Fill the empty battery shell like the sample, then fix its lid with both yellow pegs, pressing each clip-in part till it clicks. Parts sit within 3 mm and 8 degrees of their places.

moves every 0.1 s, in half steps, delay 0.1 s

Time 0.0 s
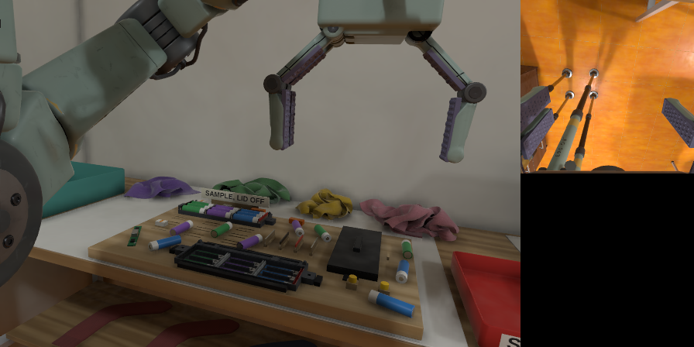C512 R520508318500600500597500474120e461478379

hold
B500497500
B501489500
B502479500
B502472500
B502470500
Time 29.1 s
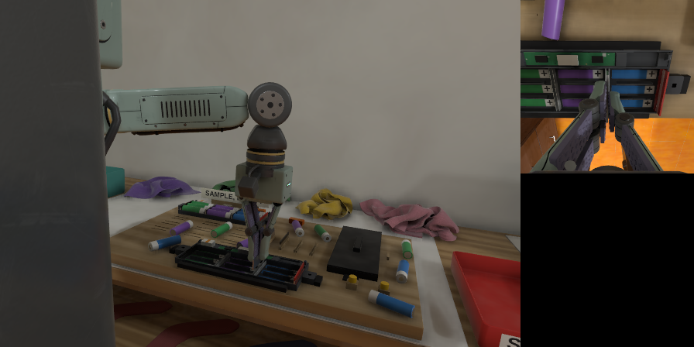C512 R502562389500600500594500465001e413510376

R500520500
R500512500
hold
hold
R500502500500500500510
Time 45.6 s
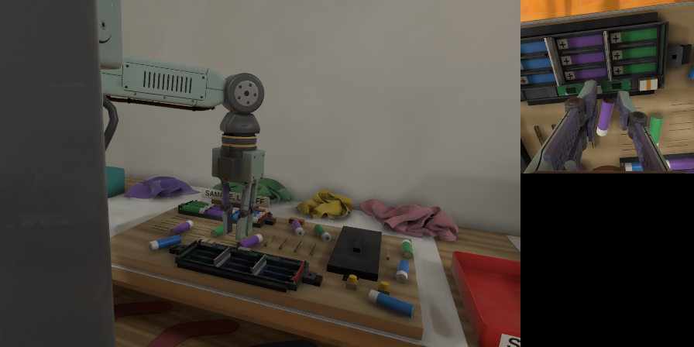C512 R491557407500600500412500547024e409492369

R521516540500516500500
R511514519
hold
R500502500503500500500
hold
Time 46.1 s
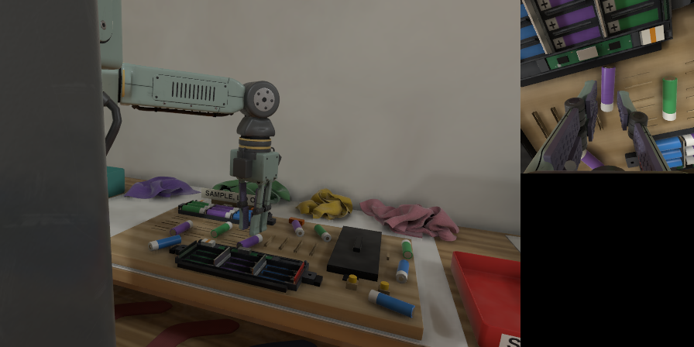C512 R497560417500600499419501558024e417496375

hold
hold
R500508500500504500500
R499516502500506500500
R499524502
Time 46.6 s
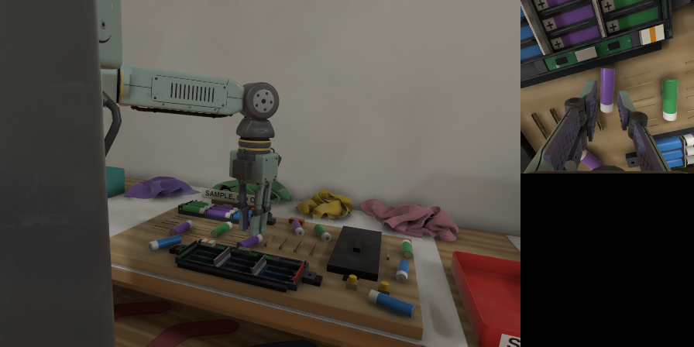C512 R497560417500600500419500559024e417496375

R500526500
R500524500
R500516500500500500487
R500508500
hold
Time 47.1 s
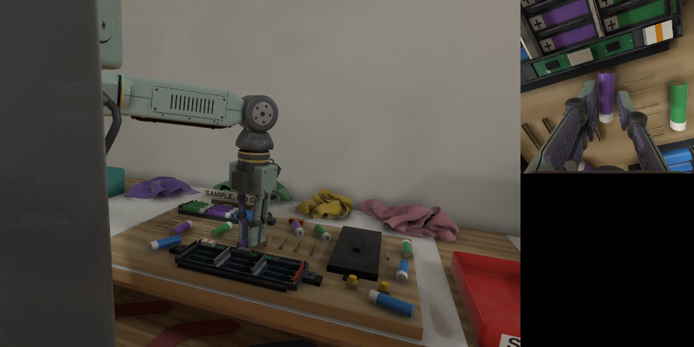C512 R497566417500600500420500560023e417499376

R500502500
hold
R500502500500500500492
hold
hold
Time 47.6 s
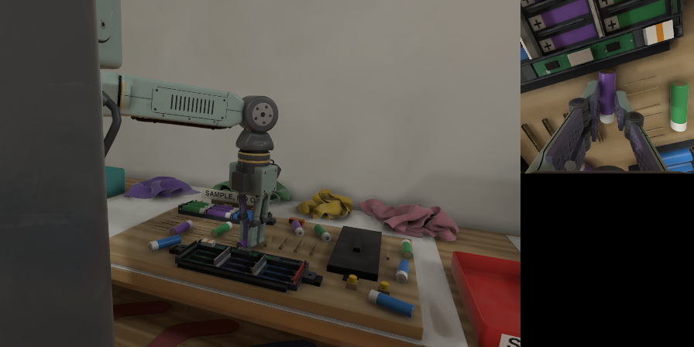C512 R497566417500600500420500560017e417499376

R500484500
R500466497500504500500
R499456489506520499500
R499460476512542497500
R496474461521568496500
R493490448527588498500
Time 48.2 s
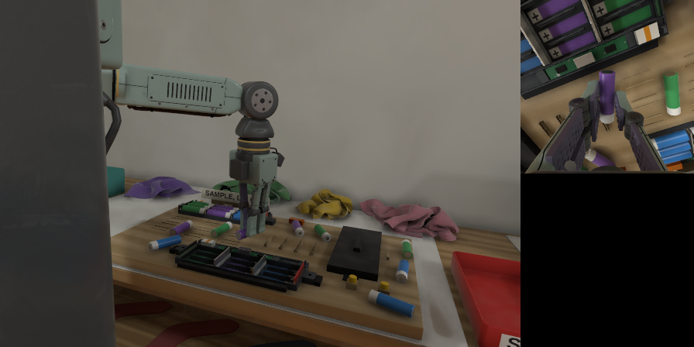C512 R497559415501600504430498571017e414495374

R492498443532600505500
R494500441535602510500
R496500448531588512500
R497502456527572511500
R497508469520552511500
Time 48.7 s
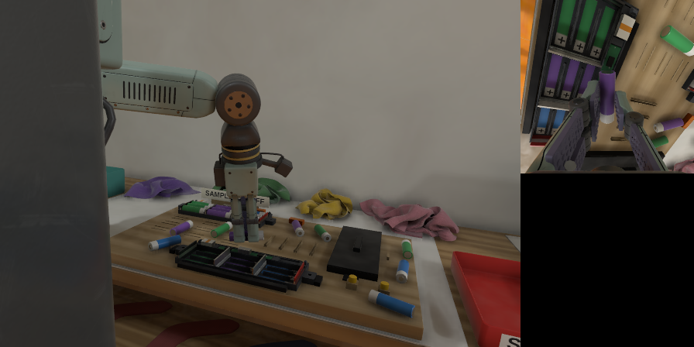C512 R495558401510595528505471596017e401495364

R498512480512532507500
R499510492505514504500
R500506497
hold
R500500500500500500500
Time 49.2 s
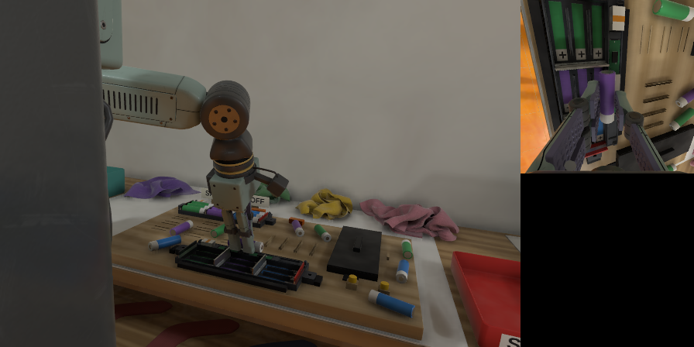C512 R495560396513593535532463587017e398495361

hold
hold
R499506502
R500512500
R500518500
R500522500
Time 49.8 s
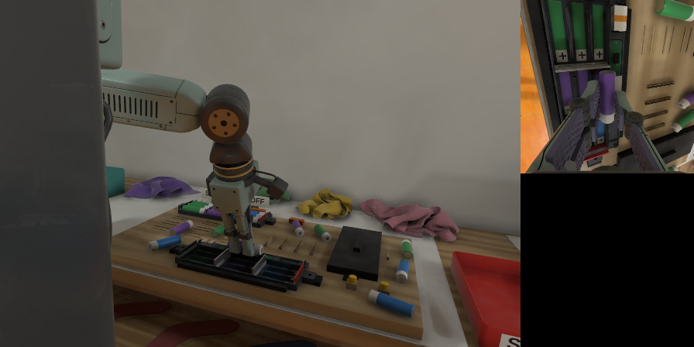C512 R495561396513593535532463587017e398496361

R500518500
R500512500500500500510
R501506498500500500506
hold
hold
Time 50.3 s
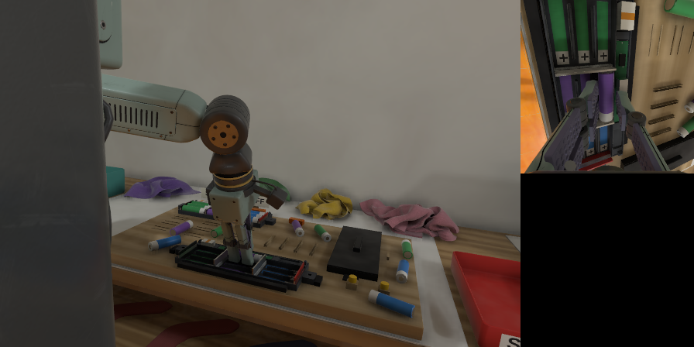C512 R495565396513593535532463587023e398498362

hold
hold
R499492502488500506500
R499486502473500512500
R498484496459500516500e539496531
R496490489456500516500
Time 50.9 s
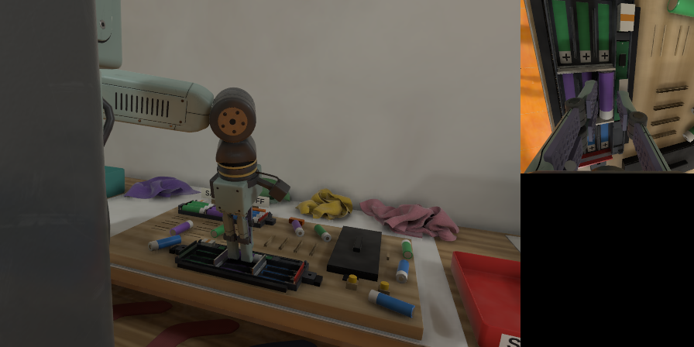C512 R495563396508597523534476591023e400496364

R497498488464500512500
R498506490478500508500
R498512496489500504500
R498512499
R498512499
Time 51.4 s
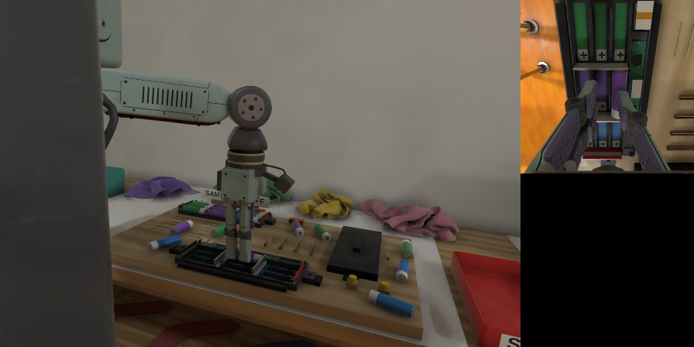C512 R494563394500600500535500594023e407497370

hold
R500512500
hold
hold
hold
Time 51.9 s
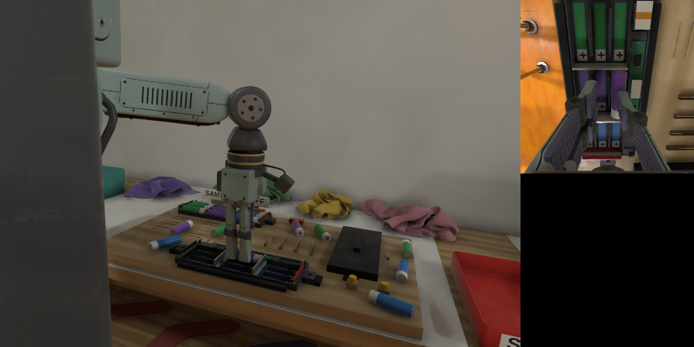C512 R494563394500600501535499594023e407498370

R498498499
R502484501499502502500
R514470521499514502500
R529466544500530500500
R546478573500550500500
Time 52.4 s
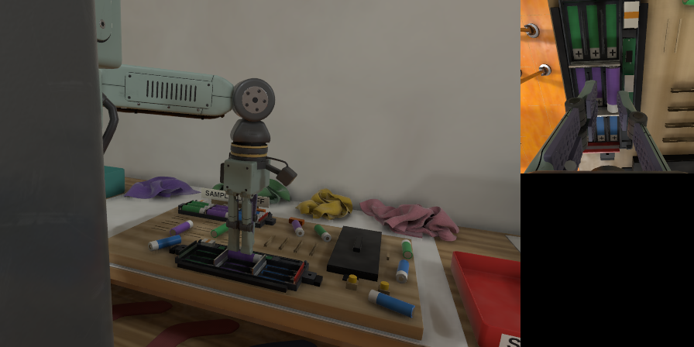C512 R496559397500600500541500591023e408496370

R558492590500562500500
R567500602500570500500
R569502606502574501500
R567502605503572500500
R567500602503570500500
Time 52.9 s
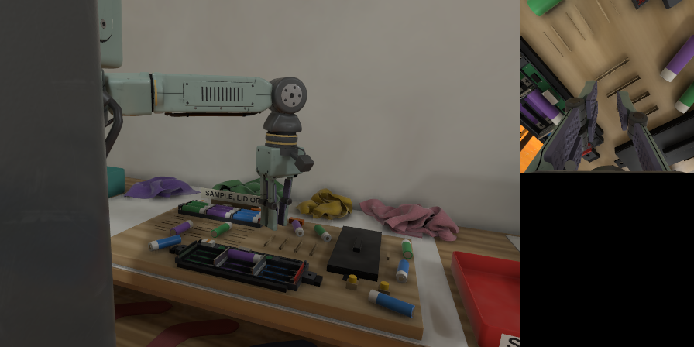C512 R512557421500600499585501553023e428501382

R558502590503562500500
R546506573503552500500
R531510551503536500500
R518512532503520500500
R509512518503510500500
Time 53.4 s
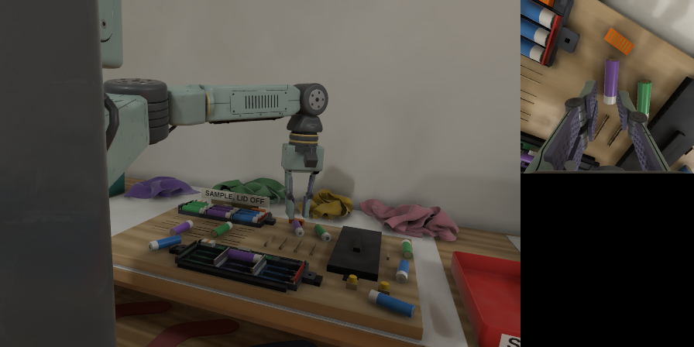C512 R524559440499600499599501510023e450505387

hold
hold
hold
R500500500
hold
hold
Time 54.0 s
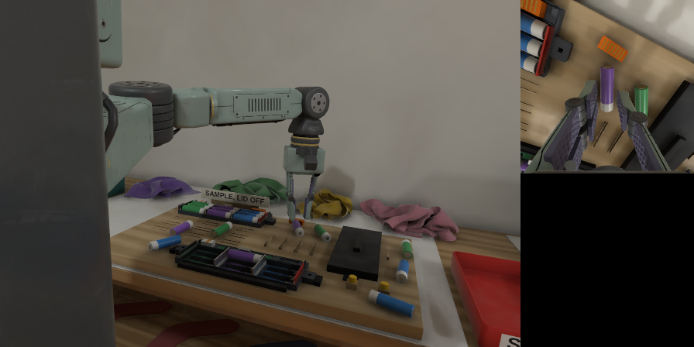C512 R524560441500600500600500508023e452506387

R500508500
R500516500
R500526500
R500528500
R498522499
R500514500501500498487
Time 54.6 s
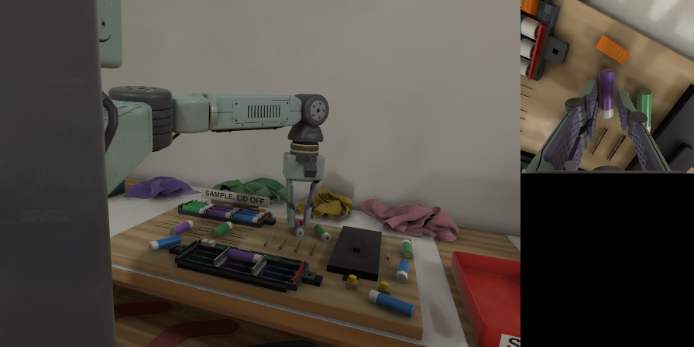C512 R524564441500600500600500508023e452508388

R500508500
hold
R500502500
hold
hold
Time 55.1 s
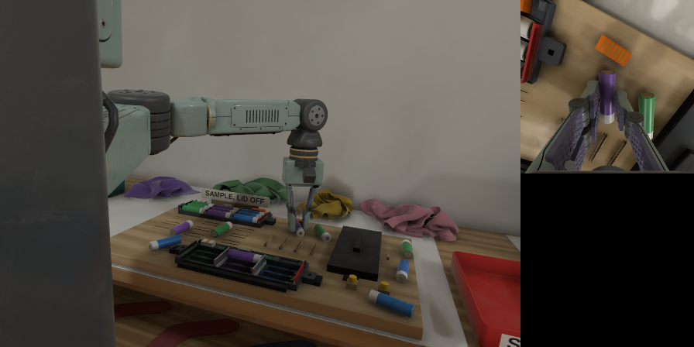C512 R524566441500600501600500508018e451509388

R500484500499500502492
R497468497500498500500
R488456480504488498500
R473460457507474495500
R455472431511454493500
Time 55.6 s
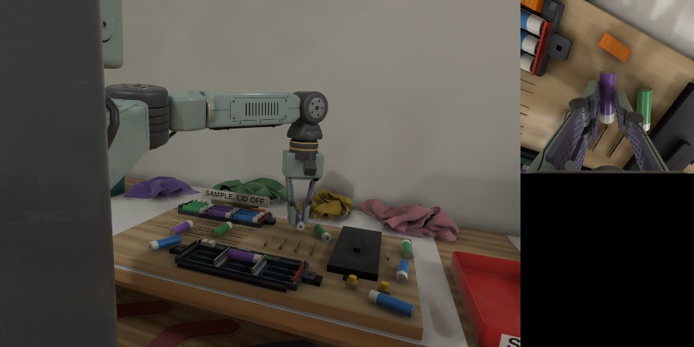C512 R523561440500600502599499511017e449506387

R440490408513438490500
R434498393514430486500
R429500384514426483500
R427500383513426480500
R429500387512428479500e395488433
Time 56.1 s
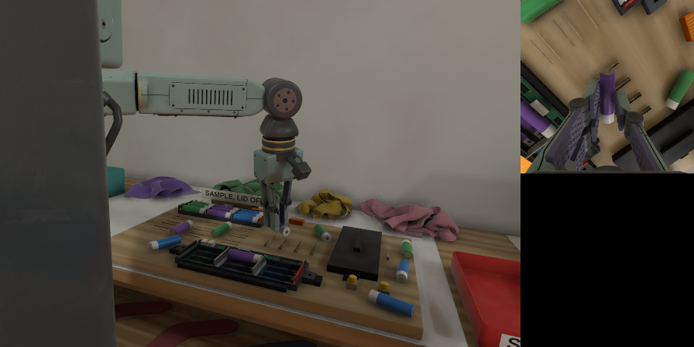C512 R509558416506598517579485559017e419500378

R438502401509438479500
R450502419506448479500
R465506444504464485500
R478512467502478491500
R490512484
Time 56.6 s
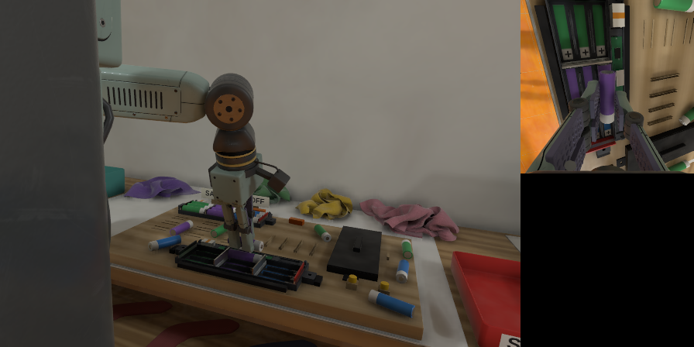C512 R495558394511595530540468586017e398498362

hold
R500502500500498500500
hold
R500500500500500500500
hold
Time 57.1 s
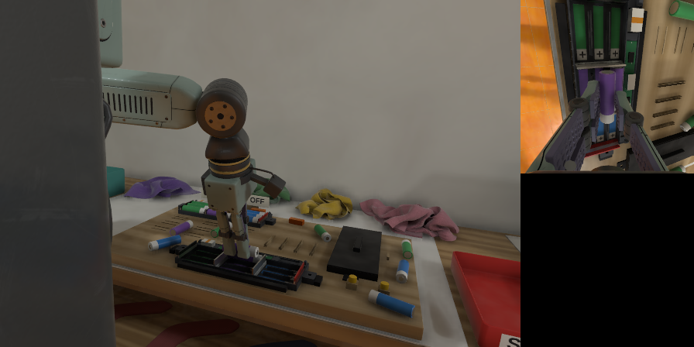C512 R493560391511594531532467589017e396499361

hold
R501506498
R501512498
R501518498
R500522500
R500518500
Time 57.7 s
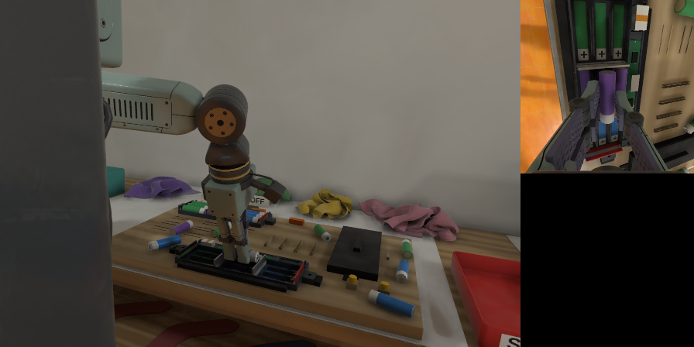C512 R493563391512594531533467589017e396500361

R500512500500500500510
R500504500500500500506
hold
hold
hold
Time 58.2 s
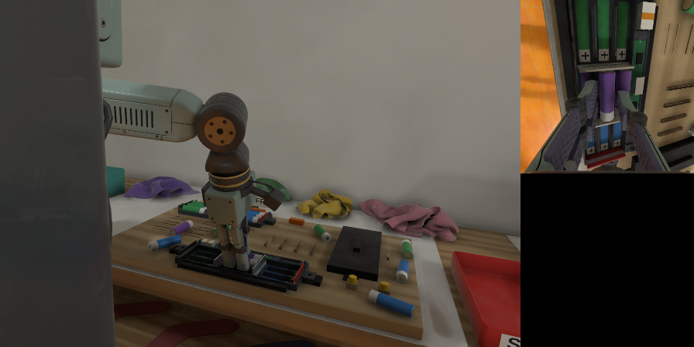C512 R493565391512594531533467589023e396501362

hold
R499492502488500506500
R500486500474500510500
R498484496464500512500
R497490488463500514500
R496498486470500512500
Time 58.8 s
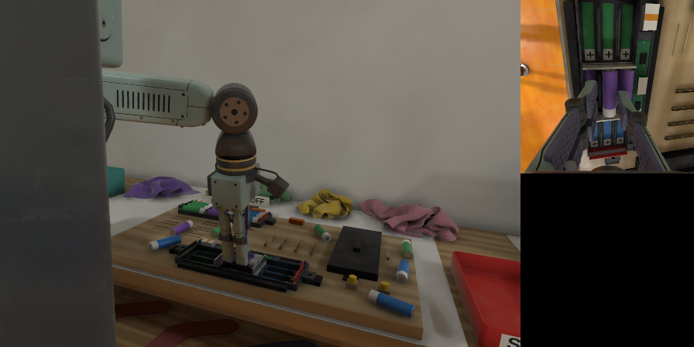C512 R493562390505599512534487593023e400499365

R496506489481500508500
R497512495490500502500
R498514499
R500512500
hold
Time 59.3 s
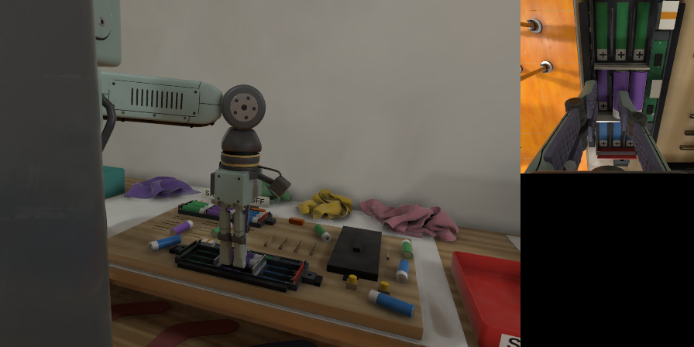C512 R492563389501600500535500594023e404500368

R500514500499500502500
hold
hold
R500498500
R502482504497500500497
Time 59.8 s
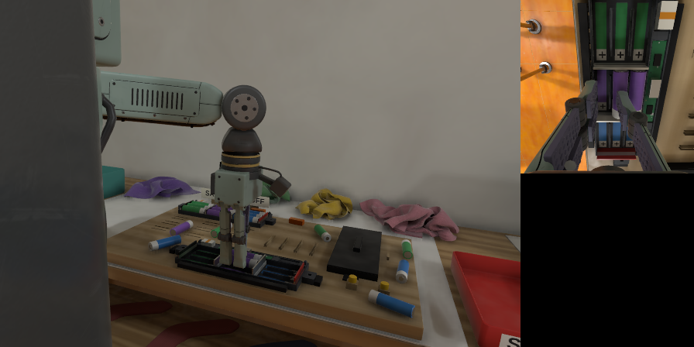C512 R492563389500600501535499594023e404499368

R514468527499502502500
R527466553500504500500
R542480582500504500500
R551494605500504500500
R558500613500506500500
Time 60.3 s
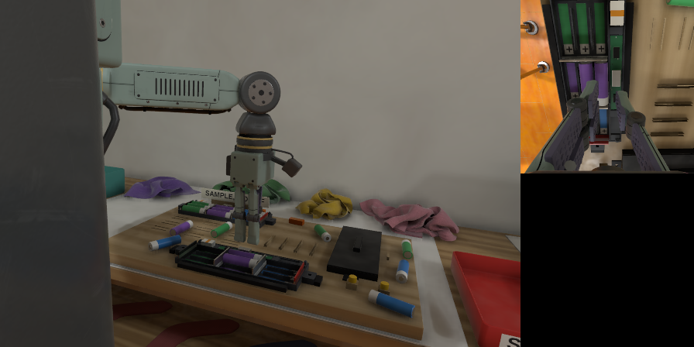C512 R499557402500600500537500593020e411497372

R560500617503506500500
R560500620503506500500
R560500623503506500500
R560502620503506500500
R557502618503506500500
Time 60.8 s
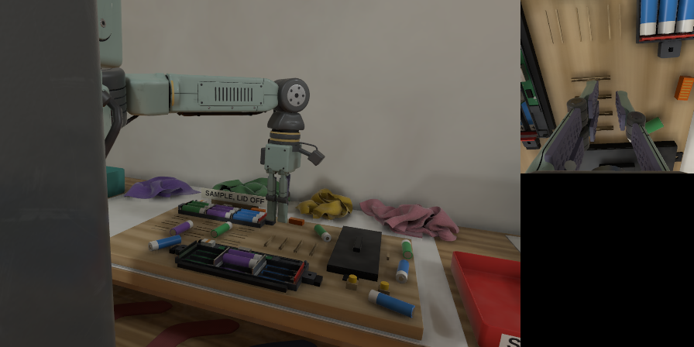C512 R514557432500600499542501591020e435501384

R551502603
R540504584503504500500
R528510558
R517516537
R508514519
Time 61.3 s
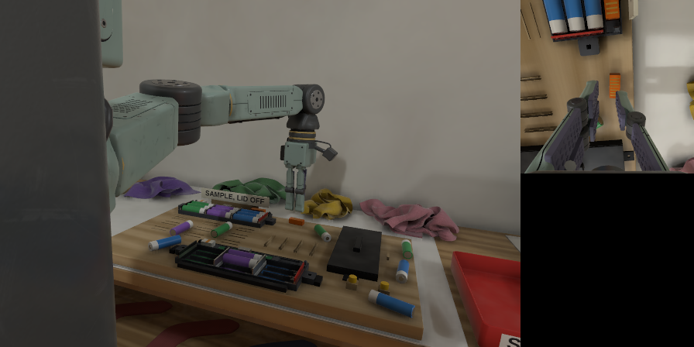C512 R525558454500600498545502589020e464505387

hold
R500502503503500500500
R500500500
hold
hold
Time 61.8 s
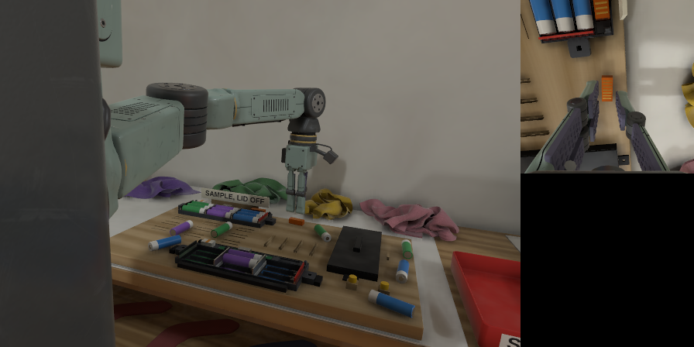C512 R525560455500600500545500589020e466506387

hold
R500508500
R500518500
R500526500
R500530500
R499524502
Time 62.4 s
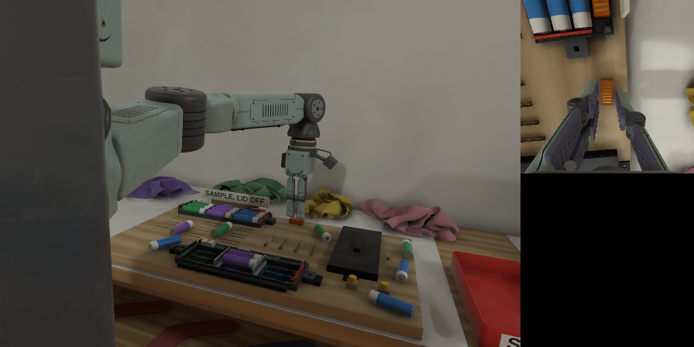C512 R525564455500600500545500589020e466507388

R499516502500500500487
R500508500
hold
R498502499
hold
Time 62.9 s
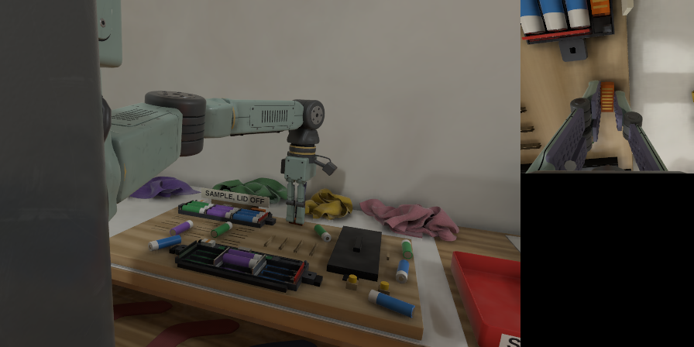C512 R525567455500600500545500589015e465509388

hold
hold
R500486500
R500470497
R498456478500498500500
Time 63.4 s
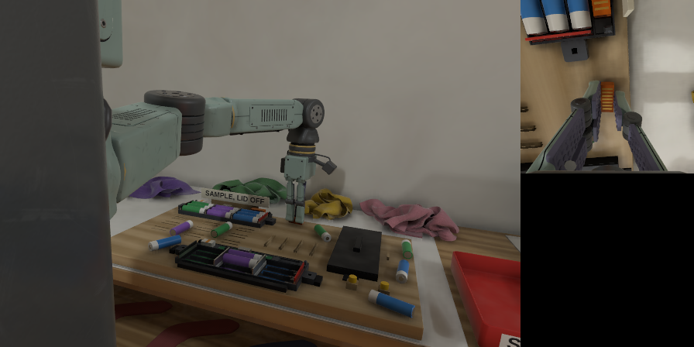C512 R525565455500600500545500589014e465509388

R492458450
R485472416500496500500
R481490390500494500500
R479500373498492499500
R481500367496492499500
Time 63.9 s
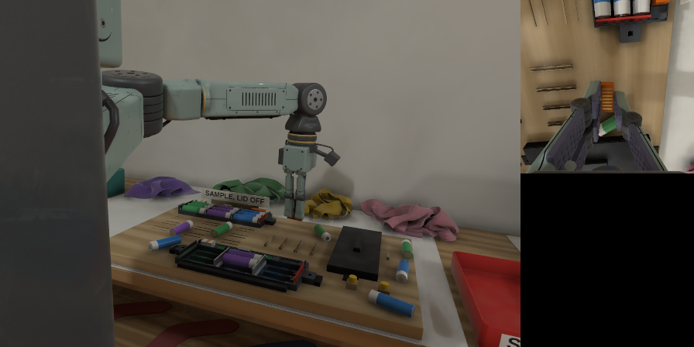C512 R522558436500600502542498591014e449502387

R480500366497494500500
R480502366497494500500
R480506381497494500500
R484510405497494500500
R490516433
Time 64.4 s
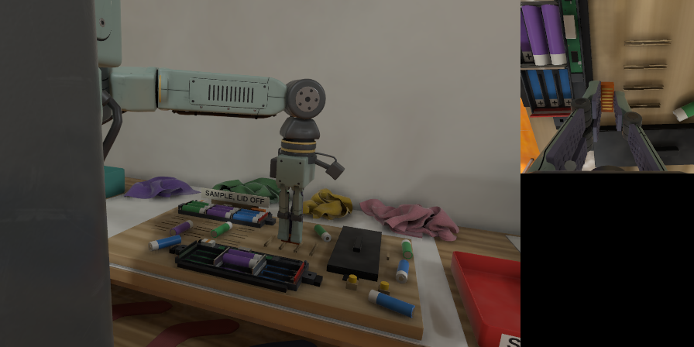C512 R517558406500600502537499593014e430498381

R494518457497498500500e488512498
R496514479
hold
R502502501
hold
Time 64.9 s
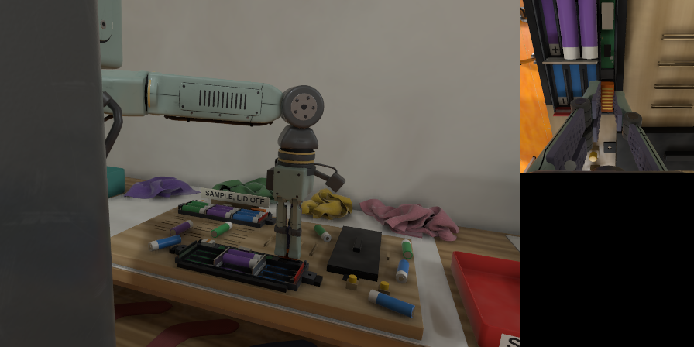C512 R515562396500600500535500594014e426499380

hold
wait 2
R500506500
R501510498
R501512498500498500500
R500510500
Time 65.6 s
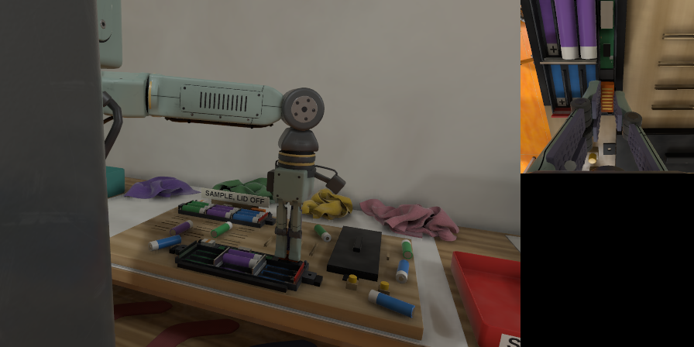C512 R516563396500600500535500594014e426500381

R500512500
R500514500
R500520500
R500526500
R500528500
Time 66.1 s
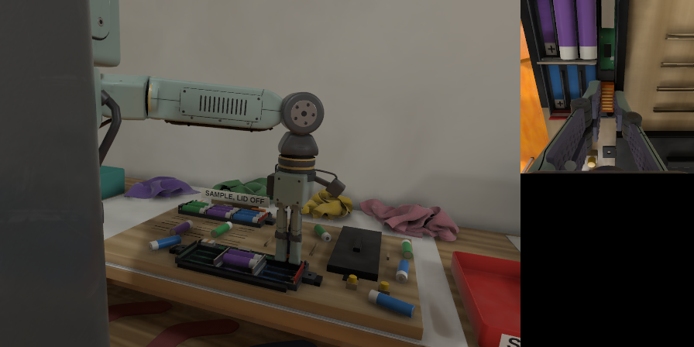C512 R516564396500600501534499594014e427501381

hold
R500528500
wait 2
R500516500
R500506500
R500502500
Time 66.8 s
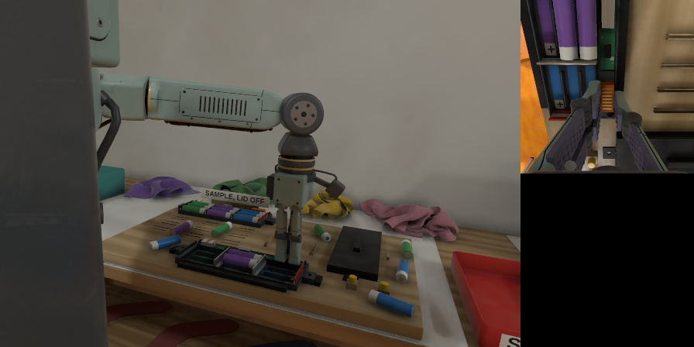C512 R516565396500600500534500594014e426501381

R500500500500500500510
R500500500500500500508
hold
hold
hold
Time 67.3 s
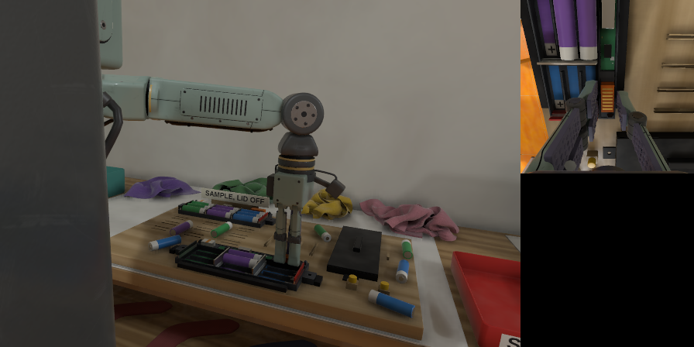C512 R516565396500600500534500594022e426501381

hold
R501484498
R503470503500504500500
R514464527500520500500
R529470554500542500500
R547482582500562500500
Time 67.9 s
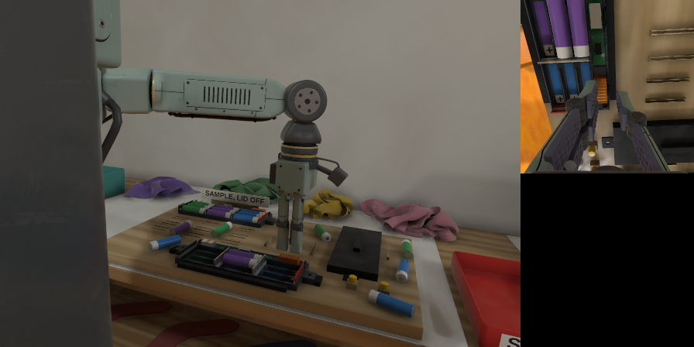C512 R518559399500600500543500590022e428499381

R556494599500576500500
R560500607500582500500
R562502609503582500500
R554504592503572500500
R544506576503558500500
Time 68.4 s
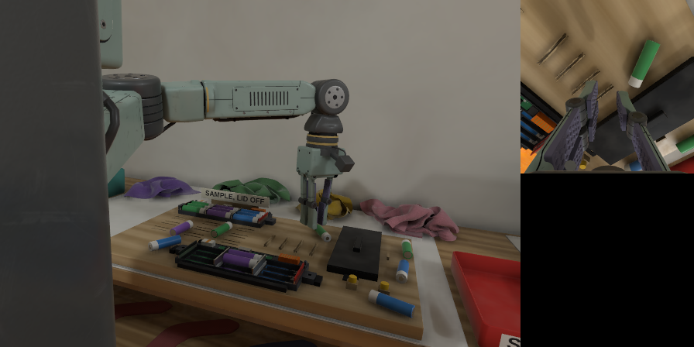C512 R531557422500600499587501549022e448503387

R529510554503540500500
R518514535503526500500
R509514518503512500500
R503508505
hold
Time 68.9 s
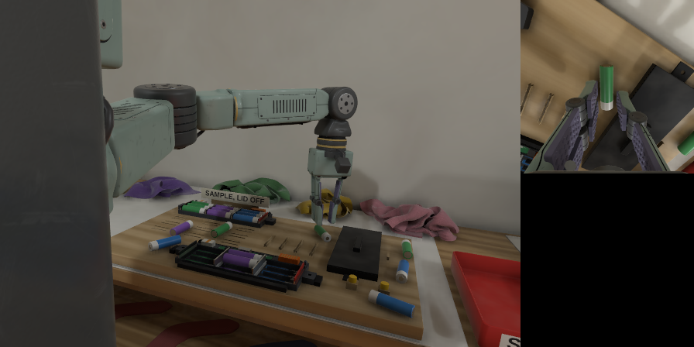C512 R538560435500600500599500516022e462506388

hold
hold
R499508502
R497516500500498500500
R497526500
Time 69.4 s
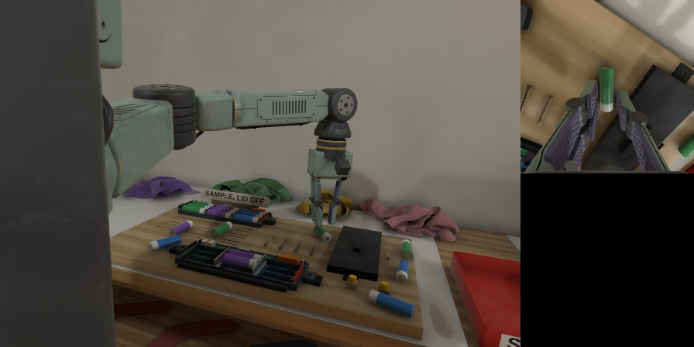C512 R538561435500600500599500517022e461507388

R500528500
R500524500
R500514500500500500488
R500506500
R500504500
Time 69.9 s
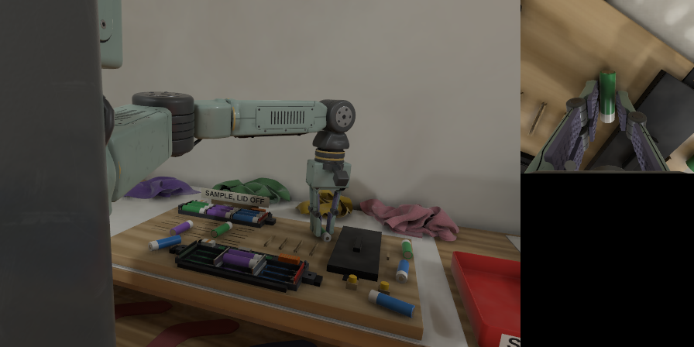C512 R538566435500600500598500518021e461509388

hold
hold
R500504500500500500492
hold
hold
